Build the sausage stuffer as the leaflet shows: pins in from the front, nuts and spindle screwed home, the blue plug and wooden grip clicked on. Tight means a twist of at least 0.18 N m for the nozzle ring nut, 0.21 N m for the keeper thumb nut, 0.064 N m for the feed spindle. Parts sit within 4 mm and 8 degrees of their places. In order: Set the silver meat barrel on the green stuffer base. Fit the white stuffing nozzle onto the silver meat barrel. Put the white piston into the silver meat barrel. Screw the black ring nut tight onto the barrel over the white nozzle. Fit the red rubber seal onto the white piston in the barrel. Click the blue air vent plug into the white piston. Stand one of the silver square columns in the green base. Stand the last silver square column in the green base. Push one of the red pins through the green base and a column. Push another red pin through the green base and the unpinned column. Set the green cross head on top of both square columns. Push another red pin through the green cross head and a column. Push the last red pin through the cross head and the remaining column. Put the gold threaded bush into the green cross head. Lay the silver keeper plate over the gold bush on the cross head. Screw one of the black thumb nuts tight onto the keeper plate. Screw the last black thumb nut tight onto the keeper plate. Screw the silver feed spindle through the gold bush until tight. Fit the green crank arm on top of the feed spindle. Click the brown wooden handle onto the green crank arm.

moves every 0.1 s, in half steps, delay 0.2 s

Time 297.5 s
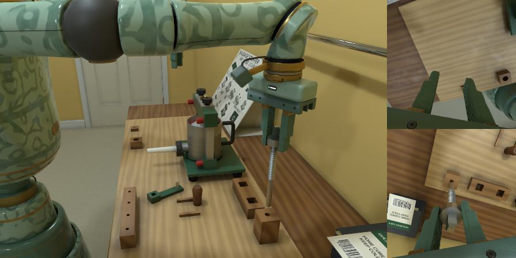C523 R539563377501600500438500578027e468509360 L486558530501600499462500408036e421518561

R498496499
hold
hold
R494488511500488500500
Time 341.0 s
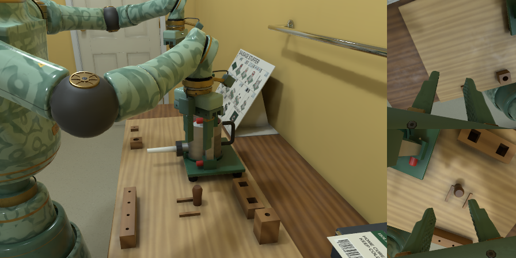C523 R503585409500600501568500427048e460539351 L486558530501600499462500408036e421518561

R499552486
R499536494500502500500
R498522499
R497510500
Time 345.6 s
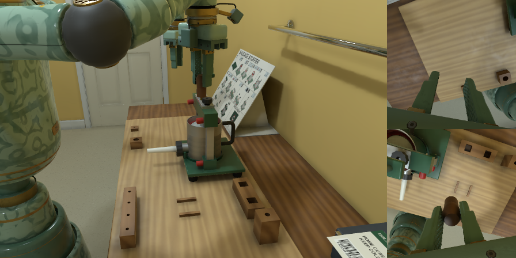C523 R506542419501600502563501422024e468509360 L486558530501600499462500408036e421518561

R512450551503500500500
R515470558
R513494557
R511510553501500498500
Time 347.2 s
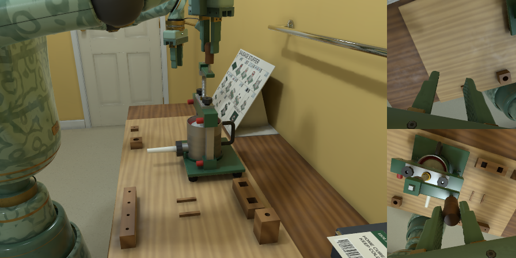C523 R511531440501600504563502422024e469500384 L486558530501600499462500408036e421518561

R497512500
R500514500
R500516500
R497516500
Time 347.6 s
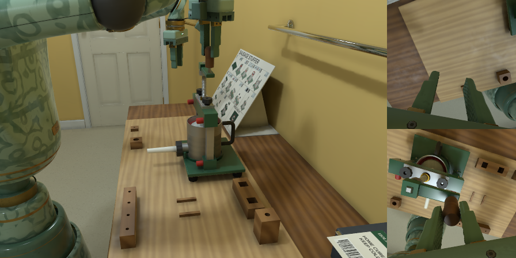C523 R511534440501600504563502422024e470502383 L486558530501600499462500408036e421518561

R497516500
R500516500
R500520500
hold
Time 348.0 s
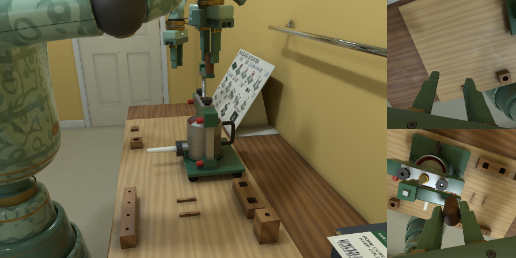C523 R511536440501600504563502422024e470504383 L486558530501600499462500408036e421518561

hold
R500514500
R499508502
R499504502
R500500500
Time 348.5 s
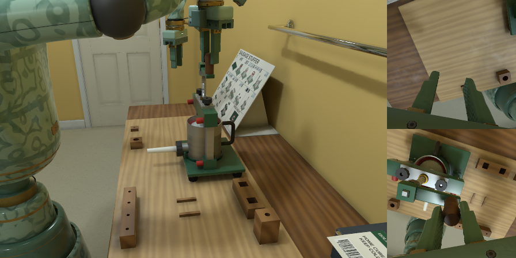C523 R511537440501600504563502422024e470504382 L486558530501600499462500408036e421518561

R500496500
R500492500
hold
R497494500502500501500
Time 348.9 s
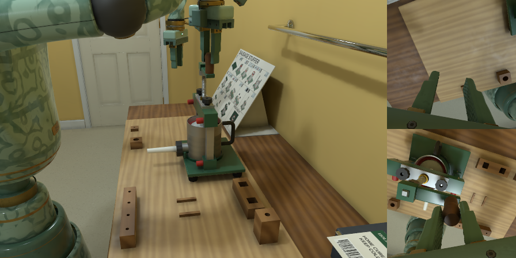C523 R511536440501600503563502422024e470503383 L486558530501600499462500408036e421518561

hold
hold
R497498500494500498500
R497498500490500497500
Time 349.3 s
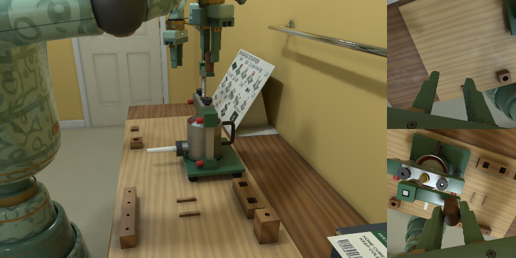C523 R511536440500600504563503422024e470503383 L486558530501600499462500408036e421518561

hold
R497498500498500499514
hold
hold
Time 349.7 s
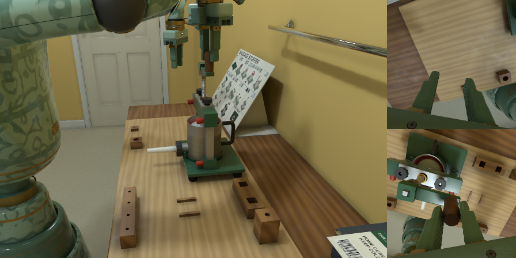C523 R511536441502600499563498422024e470502385 L486558530501600499462500408036e421518561

R500500500
R500498500
R498490499
R497478500
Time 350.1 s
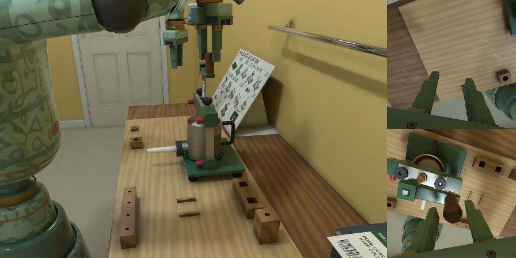C523 R511536441502600499563498422038e470502385 L486558530501600499462500408036e421518561

R497462500
R494448501
R478448498
R461454494
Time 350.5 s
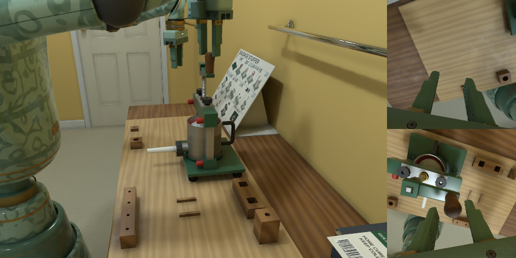C523 R511529441502600499563498422038e469496386 L486558530501600499462500408036e421518561

R436462490
R415472485
R401480482
R403482483
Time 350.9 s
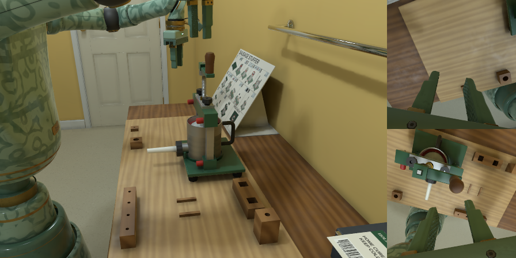C523 R500520440503600499563498422038e467489378 L486558530501600499462500408036e421518561

R423488487
R451492491
R477496497
hold
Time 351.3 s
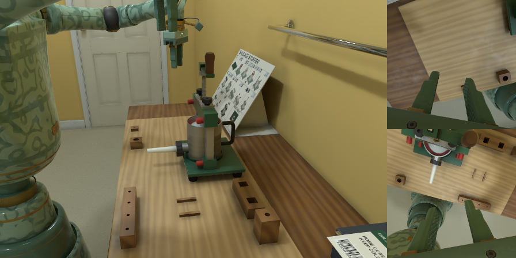C523 R482517437503600499563498422038e465484370 L486558530501600499462500408036e421518561

R497500500
hold
hold
R498500499
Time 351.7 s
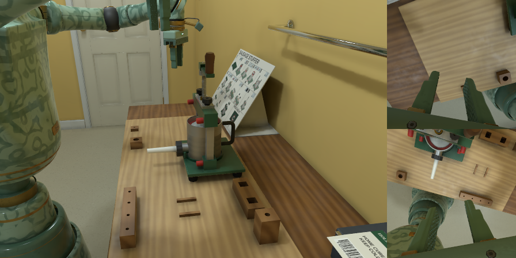C523 R481517436502600499563498422038e465484370 L486558530501600499462500408036e421518561

hold
hold
hold
hold
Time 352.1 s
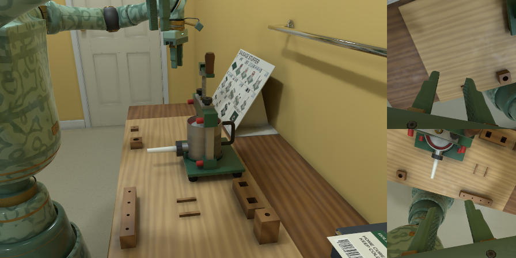C523 R481517436502600499563498422038e465484370 L486558530501600499462500408036e421518561

hold
hold
hold
hold
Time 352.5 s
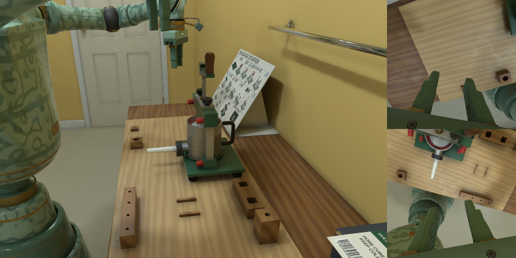C523 R481517436502600499563498422038e465484370 L486558530501600499462500408036e421518561

done
